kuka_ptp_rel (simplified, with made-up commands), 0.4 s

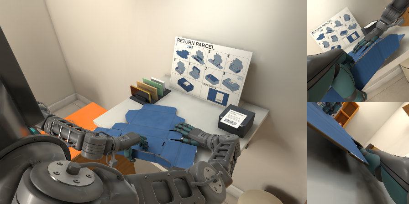R joints 48 15 -56 32 123 -62 -111, 614 -73 780, 13 45 -88, 3 89 46, 30, tips 58 103 73, 27 143 97, 5 153 102, -17 145 98. L joints 28 34 -81 123 -20 -81 82, 396 21 855, 29 -7 -95, -95 7 -30, 49, tips 13 -11 124, 21 -75 125, 4 -75 125, -13 -76 121. Torso joints 392. Base. Camera 30 -448 1525, 58 57 -58, 66 -74 -8

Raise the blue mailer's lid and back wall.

R: PTP_REL {A1 0.02, A2 -0.04, A3 0.00, A4 -0.07, A5 0.01, A6 -0.01, A7 -0.03}
R: GRIP(14.3)
R: SET_thumb({thumb_x -2.6, thumb_y 1.0, thumb_z 0.8})
L: PTP_REL {A1 -0.58, A2 -2.96, A3 -0.32, A4 -3.62, A5 -3.46, A6 -2.84, A7 1.01}
L: GRIP(58.3)
L: SET_thumb({thumb_x 2.2, thumb_y -1.2, thumb_z -0.1})
L: SET_index({index_x 0.1, index_y -6.3, index_z 0.0})
L: SET_middle({middle_x -0.4, middle_y -10.2, middle_z -0.4})
L: SET_ring({ring_x -0.1, ring_y -6.2, ring_z 0.1})
